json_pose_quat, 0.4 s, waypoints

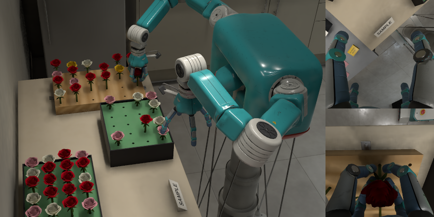R 343 -444 41, 0 0 -100, 74 67 0, 24, tips 0 -17 123, 15 0 124, 0 21 123, -17 0 123. L 349 227 305, 0 0 -100, 0 -100 0, 126, tips 0 73 123, 73 0 123, 0 -73 123, -73 0 123. Base. Camera 752 1315 1259, -23 -76 -61, -96 26 3
{"right": {"position": [0.343, -0.444, 0.041], "rotation": [0.002, 0.406, 0.914, 0.002], "gripper": 0.024, "thumb": [0.000, -0.017, 0.123], "index": [0.015, 0.000, 0.124], "middle": [0.000, 0.021, 0.123], "ring": [-0.017, 0.000, 0.123]}, "left": {"position": [0.349, 0.227, 0.305], "rotation": [0.000, 1.000, 0.000, -0.001], "gripper": 0.126, "thumb": [0.000, 0.073, 0.123], "index": [0.073, 0.000, 0.123], "middle": [0.000, -0.073, 0.123], "ring": [-0.073, 0.000, 0.123]}, "base": [0.000, 0.000, 0.000]}

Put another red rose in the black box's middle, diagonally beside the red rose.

{"right": {"position": [0.344, -0.444, 0.039], "gripper": 0.011, "thumb": [0.000, -0.009, 0.123], "index": [0.008, 0.000, 0.124], "middle": [0.000, 0.014, 0.123], "ring": [-0.009, 0.000, 0.123]}}
